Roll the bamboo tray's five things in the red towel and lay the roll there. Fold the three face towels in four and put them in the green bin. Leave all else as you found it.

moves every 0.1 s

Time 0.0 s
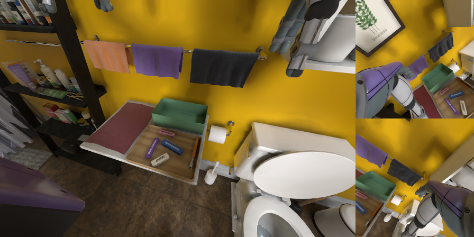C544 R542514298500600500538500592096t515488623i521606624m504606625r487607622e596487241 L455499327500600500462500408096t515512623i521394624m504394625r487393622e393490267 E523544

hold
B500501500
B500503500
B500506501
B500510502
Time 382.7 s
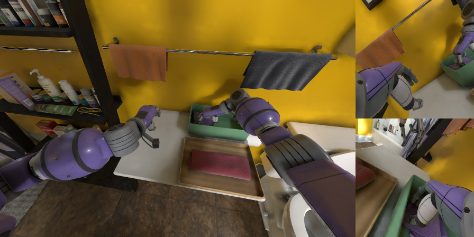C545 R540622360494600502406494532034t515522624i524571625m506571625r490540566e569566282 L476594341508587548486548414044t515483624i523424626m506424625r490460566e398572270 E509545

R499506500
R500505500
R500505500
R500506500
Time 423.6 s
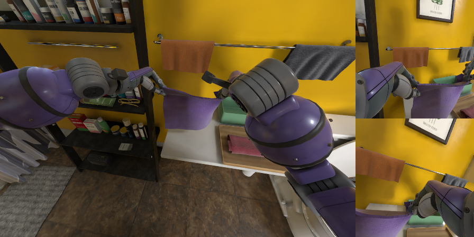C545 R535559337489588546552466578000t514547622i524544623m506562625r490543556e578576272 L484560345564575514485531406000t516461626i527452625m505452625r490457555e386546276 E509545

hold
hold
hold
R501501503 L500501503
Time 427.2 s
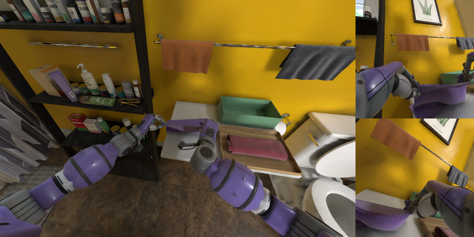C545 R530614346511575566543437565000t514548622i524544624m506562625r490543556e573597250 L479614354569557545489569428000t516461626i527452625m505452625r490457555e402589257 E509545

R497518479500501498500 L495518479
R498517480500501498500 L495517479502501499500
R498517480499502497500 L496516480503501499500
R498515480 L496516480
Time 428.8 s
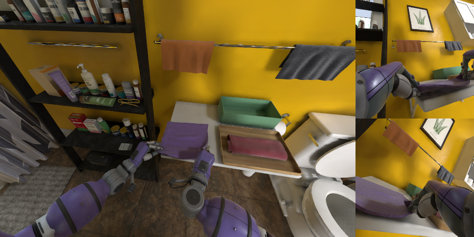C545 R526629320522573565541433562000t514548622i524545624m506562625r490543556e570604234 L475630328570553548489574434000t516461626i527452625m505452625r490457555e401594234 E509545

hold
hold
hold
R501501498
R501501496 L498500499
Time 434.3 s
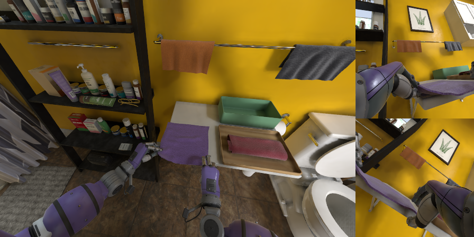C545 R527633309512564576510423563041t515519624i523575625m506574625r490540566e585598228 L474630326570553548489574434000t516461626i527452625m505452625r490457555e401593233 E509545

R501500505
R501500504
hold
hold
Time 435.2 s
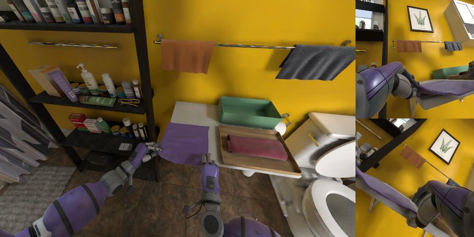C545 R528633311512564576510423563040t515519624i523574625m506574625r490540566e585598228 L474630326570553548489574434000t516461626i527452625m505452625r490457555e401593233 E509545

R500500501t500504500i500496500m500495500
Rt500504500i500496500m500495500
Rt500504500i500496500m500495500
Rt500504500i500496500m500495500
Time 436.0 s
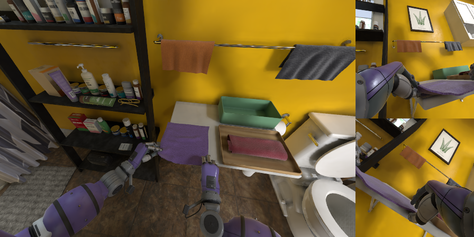C545 R528633311512564576510423563019t515529624i523564625m506561625r490540566e585598228 L474630326570553548489574434000t516461626i527452625m505452625r490457555e401593233 E509545

Rt500504500i500495500m500495500
Rt500505500i500495500m500495500
Rt500505500i500495500m500495500
Rt500505500i500495500m500495500
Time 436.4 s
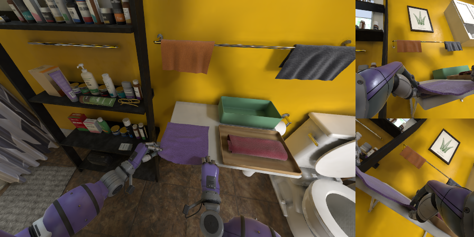C545 R528633311512564576510423563007t516535625i523558625m506555626r490540566e585598228 L474630326570553548489574434000t516461626i527452625m505452625r490457555e401593233 E509545

Rt499505500i500495500m500494500
Rt500506500i500494500m500494499
Rt500507500i500494500m500493499
Rt500504499i500493499m500497498
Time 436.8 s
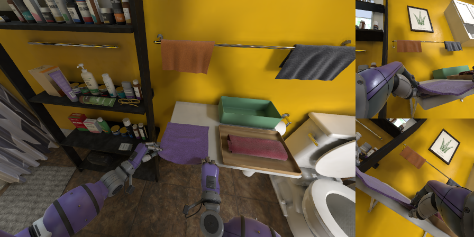C545 R528633311512564576510423563003t516535626i524554626m507553627r490540566e585598229 L474630326570553548489574434000t516461626i527452625m505452625r490457555e401593233 E509545

Rt500510497i499495498m499494497
Rt500518494i498493497m499490495r500500498
Rt501524492i497491496m498487494r500500497
Rt502526491m498486493
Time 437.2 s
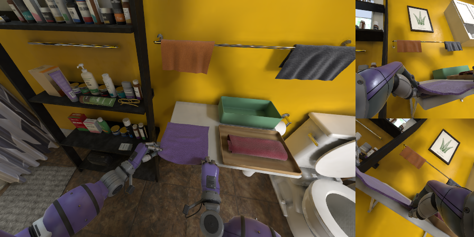C545 R528633311512564576510423563002t516535626i524550625m508553627r490541565e585598229 L474630327570553548489574434000t516461626i527452625m505452625r490457555e401593233 E509545

Rr500500497
R500501501r500500497
Ri498492497
R500501502r500500497
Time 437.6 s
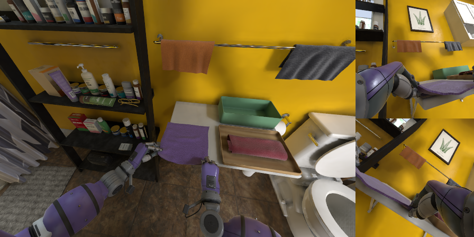C545 R528632312512564576510423563001t516535626i523549625m508553627r490541561e585598229 L474630327570553548489574434000t516461626i527452625m505452625r490457555e401593233 E509545

R501501502
R501501502r500501497
R501501502
Rr500501498
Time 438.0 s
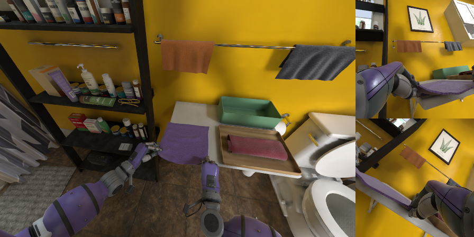C545 R528632312512564576510423563001t516535626i524549625m509553627r490541557e585598229 L474630327570553548489574434000t516461626i527452625m505452625r490457555e401593233 E509545

Rr500501499
R500501501r500501499
Rr500501499e501499504
hold
hold
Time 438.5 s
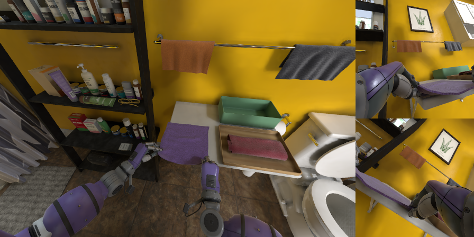C545 R528632312512564576510423563001t516535626i524549625m508553627r490543556e586597230 L474630327570553548489574434000t516461626i527452625m505452625r490457555e401593233 E509545

Rt501523492i498493497m497488494
Rt500517495i499496498m497490495r500500501
Rr500499502
Rr500499503
Rt501519494i498495498m499489495
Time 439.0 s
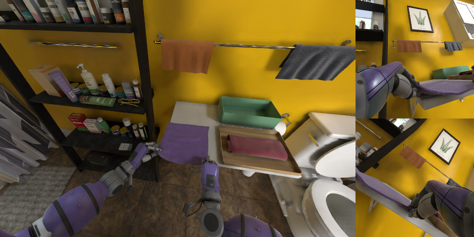C545 R528632312512564576510423563001t515535626i524549625m507553627r490542558e586597230 L474630326570553548489574434000t516461626i527452625m505452625r490457555e401593233 E509545

R500499500499500500500t500516496i499497499m499491496 L500499499i494510496
R500498499r500500502 L500498498
R500495497499499501500t500517495i499496498 L499497496
R500492495499498501500t501518494m499489495 L499495493
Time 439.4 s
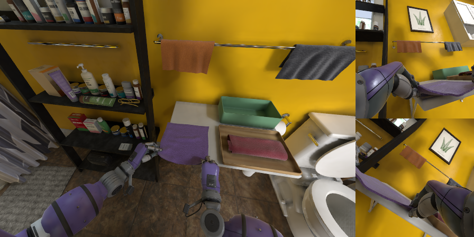C545 R528631312511565575510424564001t515536626i524550626m507553628r490542560e586597229 L474629326570553548489574434000t515461626i526451625m505453625r490457555e400593232 E509545

R500489494499498502500t501519494i498494498 L499493491499500500500t502476491
R499487493498498502500t501520493m499488494r500500499 L498492490
R499487493498498502500t501521493i498494498 L498492490499500500500
R499487492498498503500t501522493i498492497m498488494r500500498 L498492490
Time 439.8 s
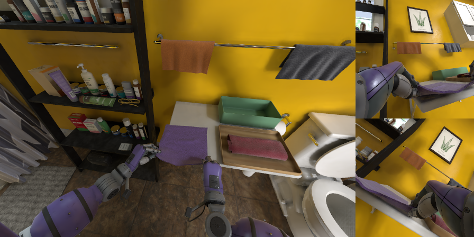C545 R527627309507567574510426567001t516536626i524550626m508553628r490542560e590595228 L473626322570554548489573433000t515460626i526451625m505452625r490457555e398591228 E509545

R500488491498498503500t501524492 L499492488499500500500
R500488491498498502500t501525491i497491496m497487493r500500498 L498492488498499500500
R499489490498498502500t501526490m497486492r500501498 L498493488498499501500
R498489489498498503500t502527490i497490496m498485492 L498492487498499501500
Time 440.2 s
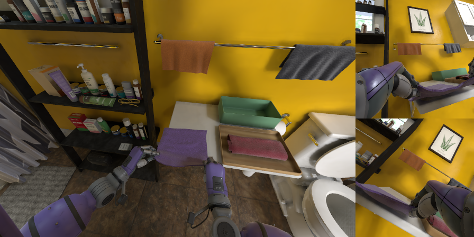C545 R527622305503569572510428569001t515536626i524550626m506553628r490542558e593593226 L472623317569555547490572431000t515460626i526451625m505452625r490457555e396589222 E509545

R498490489498497503500e508493498 L498493487498500501500
R499490489m503490495 L498493486498500501500
R499490489498498502500r500500499 L498493487498499501500
R499490489498498503500 L499493487498499501500
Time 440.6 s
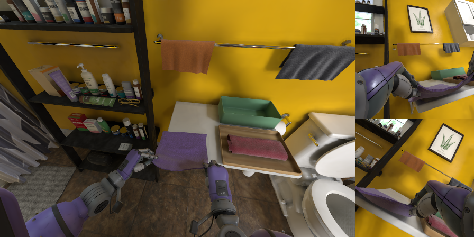C545 R526617300497572570511431571000t517539625i526552626m504546625r490543556e596590224 L471620311567558546489569429000t515460626i526451625m505452625r490457555e395586216 E509545

R499491490498498503500 L499494489498500501500
R499493492 L499495492498500501500
R499495495499499501500 L499496494
R499497497 L499497496
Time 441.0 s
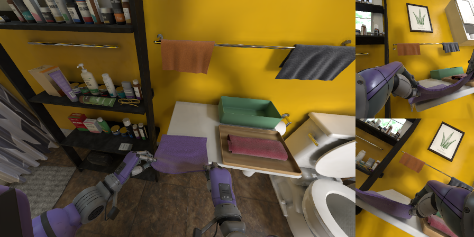C545 R526614296494573568511433573000t517539625i526552626m504546625r490543556e598589222 L471618307567560544488567427000t515460626i526451625m505452625r490457555e394584212 E509545

hold
hold
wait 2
R500500498500499501500 L500501499499499500500
R500501496 L500501497
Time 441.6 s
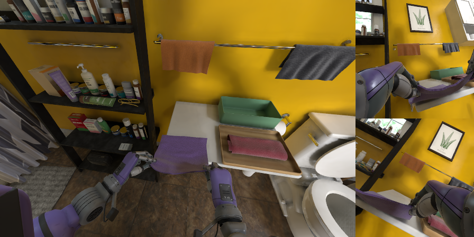C545 R525614296493573568511433573000t517539625i526552626m504546625r490543556e599588222 L471618306566560544489567427000t515460626i526451625m505452625r490457555e395584211 E509545

R500502493500498502500 L500501495500499501500
R499502490500498503500 L499500495
R499502489500498503500 L499500495
R498503488501497503500 L499501494500499501500
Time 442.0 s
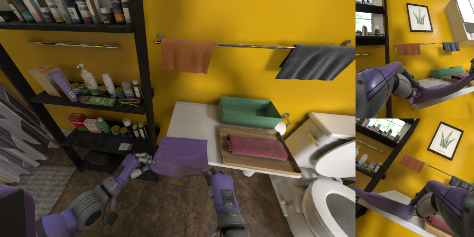C545 R525615293489573568511433574000t517539625i526552626m504546625r490543556e600587219 L471618305565561545489567426000t515460626i526451625m505452625r490457555e395583208 E509545

R499503489501497503500 L499502494
R499503489500498503500e505495497 L499501494500499501500
R499502492500498502500 L500501495
R500501495 L500501497
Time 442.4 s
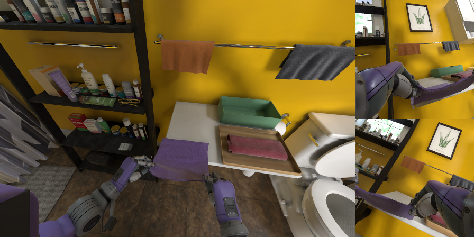C545 R525616288483572568512433573000t517540625i526552626m504546625r490543556e602585218 L470619302564562546489567426000t515460626i526451625m505452625r490457555e396583206 E509545

hold
hold
hold
hold
R500499502 L500499501
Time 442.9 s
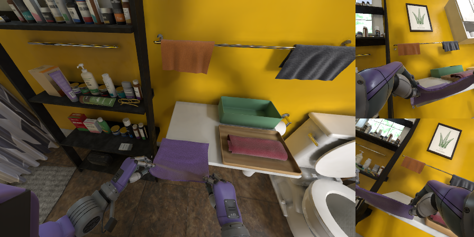C545 R525616287483572568511433574000t517540625i526552626m504546625r490543556e602585217 L471619302564562546489567426000t515460626i526451625m505452625r490457555e396583206 E509545

R500497504499499501500 L500498502499500501500
R501495507498499501500 L501496504498500501500
R502493509497500501500 L501493506497500500500
R502491512496499502500 L501492509496500500500
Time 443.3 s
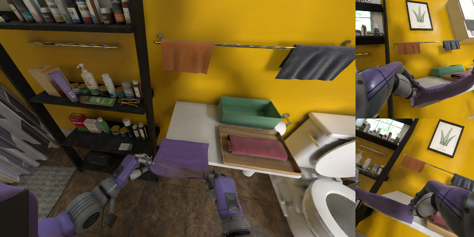C545 R525614290481574565512436576000t517539625i526552626m504546625r490543556e603584219 L471617304564564544488564424000t515460626i526451625m505452625r490457555e396583206 E509545

R502490515495499502500 L501491511495500501500
R503490517494499502500 L502491512494500501500
R504491519494500502500 L502492513494500501500
R504493520493500501500 L502493515493500501500
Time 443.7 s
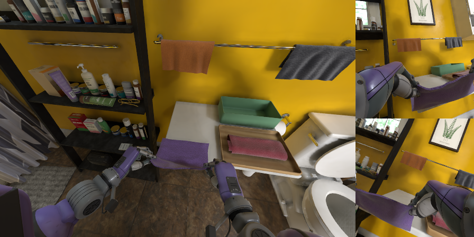C545 R526610298479578558513443581000t517539625i526552626m504546625r490543556e605582224 L472613309563568538487557419000t516460626i526451625m505452625r490457555e396585211 E509545

R503494521492500500500 L503495517492500502500
R503494524491501500500e501494524 L503495518491500502500
R503496524490501500500e500493526 L503496518491500502500
R504497524490501500500 L503498519491499501500m500509495
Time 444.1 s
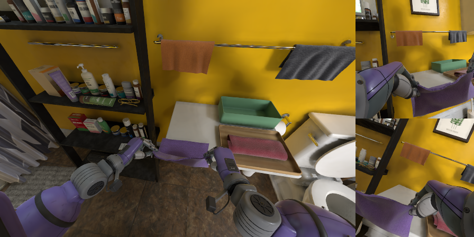C545 R528609307479586547514455588000t517539625i526552626m504546625r490543556e605579233 L473612316561574529486546412000t516460626i526451625m506452625r490457555e396588220 E509545

R504499524490501500500 L503499520490499501500
R504501524490501499500 L503501520490500502500e498502532
R503503524490501499500 L502502519490500502500
R503504525490501499500 L502503520490500502500
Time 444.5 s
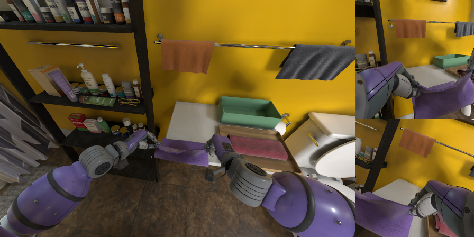C545 R529609317480592535514468594000t517540625i526552626m504546625r490543556e603577242 L474612324559579518486532406000t516460626i527451625m508452625r490457555e396589232 E509545

R504505524490501499500 L503504520490500501500
R503506522490501499500e494493522 L503505518491500501500
R503508521490501498500 L503507517491500502500
R503509518491500498500 L502508515492500502500
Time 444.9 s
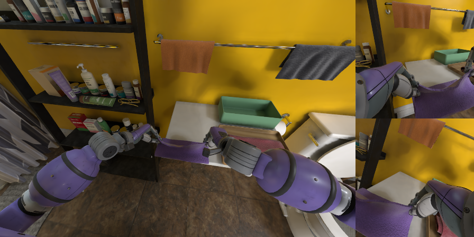C545 R530613325483596521515481597000t517540625i526552626m504546625r490543556e600575251 L475615331557582507485519403000t516460626i527451625m508452626r490457555e397589244 E509545

R502510516492500498500 L502509514492500501500
R502512515492500498500 L502510512493500501500
R501514514493501498500 L502511511493500501500
R501512511494501499500 L502509509494500501500
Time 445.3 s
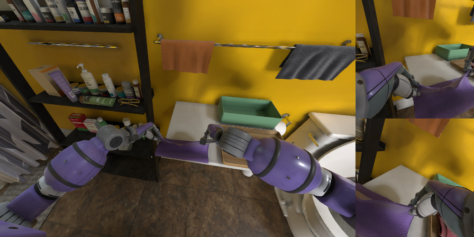C545 R531618331486598510515492598000t517540625i526552626m504546625r490543556e597574257 L476620336556583498485508401000t516460626i527451625m508452626r490457555e400590251 E509545

R501510509495500499500 L501508507495500501500
R501506506497500499500 L500505505497500501500
R501504504498500499500 L500504503498500500500
L501502502499500500500
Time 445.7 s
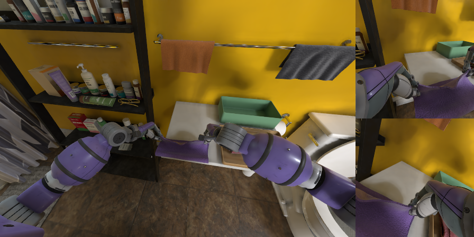C545 R531620333487599506515496599000t517540625i526552626m504546625r490543556e595574259 L476622338556583494485504401000t516460626i527451625m508452626r490457555e402590255 E509545

hold
L500500500
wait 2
R500499498501500500500 L500499499501500500500
R499497496502500500500 L499497497502500500500
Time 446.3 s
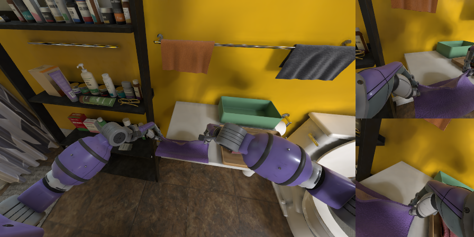C545 R531620333487599506515496599000t517540625i526552626m504546625r490543556e595574259 L476622338556583495485504401000t516460626i527451625m508452626r490457555e402590255 E509545

R499494492504500501500 L499495494504500499500
R499491489506500502500 L498494491506500499500
R499489487508500502500 L498493489507500499500
R498488485509499502500e510499487 L498491489508500498500
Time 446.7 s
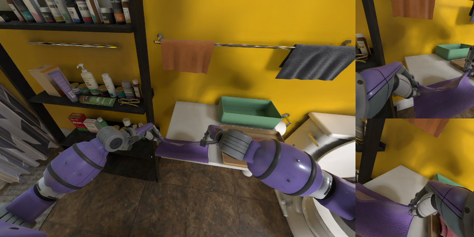C545 R531617329485598514515488598000t517540625i526552626m504546625r490543556e597575255 L475619335556583501485512402000t516460626i527451625m508452626r490457555e400590250 E509545

R498488484509499502500e510498486 L499491488508500498500
R498489484508499502500 L498492488508500499500
R497490484508499502500 L498493486508500499500
R497492483508499502500 L498494486508500499500
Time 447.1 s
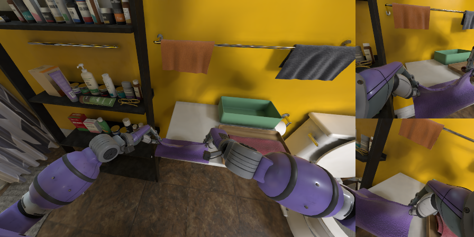C545 R530612323482595526514476596000t517540625i526552626m504546625r490543556e601575249 L474616330558581511485524404000t516460626i527451625m508452625r490457555e397590241 E509545

R498493483508500502500 L498494485507500498500
R498494482508499502500 L498495484507500498500
R498495481508499501500 L497496484508500499500
R497496481508499501500 L498496484508500499500
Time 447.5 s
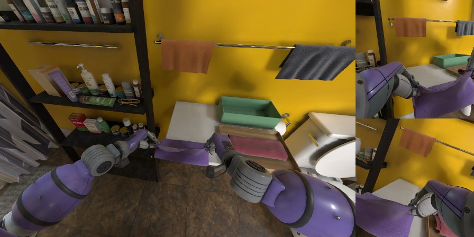C545 R529609316479590537514465593000t517540625i526552626m504546625r490543556e604577241 L474613324560578520486535407000t516460626i527451625m508452625r490457555e396589232 E509545

R497497482508499501500 L498497484507500499500
R498499484507499501500e504501486 L498499486507500499500
R498501486506499501500 L498501488506500499500
R498503488506500501500 L498502489505500499500
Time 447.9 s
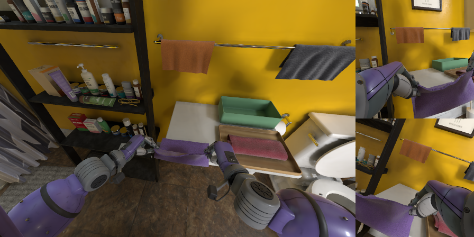C545 R528608309477586546513456589000t517540625i526552626m504546625r490543556e605578235 L473612318561575528486544411000t516460626i526451625m508452625r490457555e396588223 E509545

R498503491504500500500 L499503491504500499500
R499504494502500500500 L499505494
R500506500499500499500 L500506500500500500500
R501508507497500499500 L501507506497500501500
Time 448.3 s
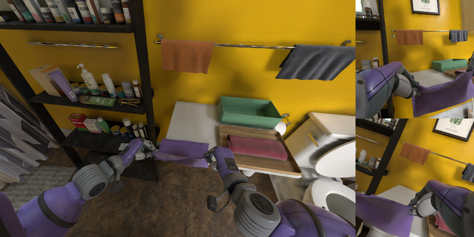C545 R527609307477584549513453587000t517540625i526552626m504546625r490543556e605579232 L472614315561573530487547413000t516460626i526451625m508452625r490457555e396588220 E509545

R502508514494501499500 L502507511494500501500
R503509517492501499500 L502507514493500501500
R502509517492501499500 L502508515492500501500
R502509517492501499500 L502508514492500501500
